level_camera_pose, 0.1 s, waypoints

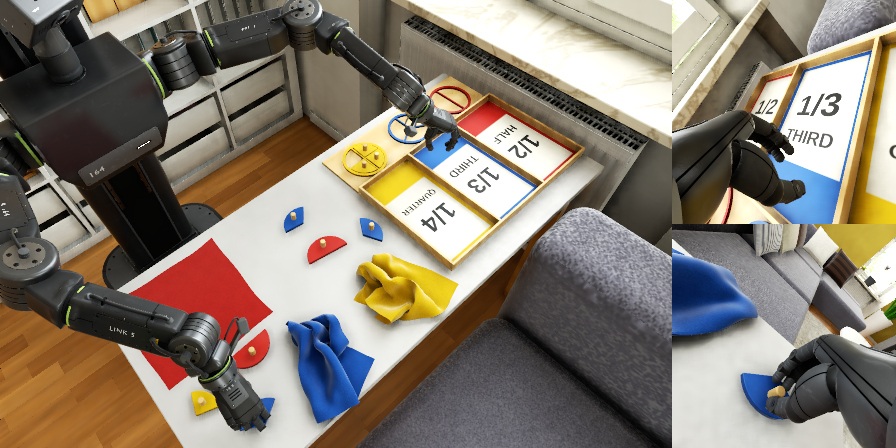R -191 902 231, 0 100 0, 64 0 -77, 14, tips 13 27 105, 20 53 105, 5 53 105, -8 34 56, -18 33 50. L 213 856 838, 3 100 4, -100 3 -8, 29, tips 12 -19 105, 20 -59 105, 5 -60 105, -8 -34 55, -18 -33 50. Base. Camera 926, -4 81 58, 100 5 0
R452726308500600500564500423014t500500500i500500500m500500500r500500500l500500500 L553714459503600504400503492029t500500500i500500500m500500500r500500500l500500500 B500500500

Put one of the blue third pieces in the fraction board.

R452725308500600500565500424000t500508500i500493500m500493500r500500499l499500500 L553714459502600503400502492028t500499500 B501501500
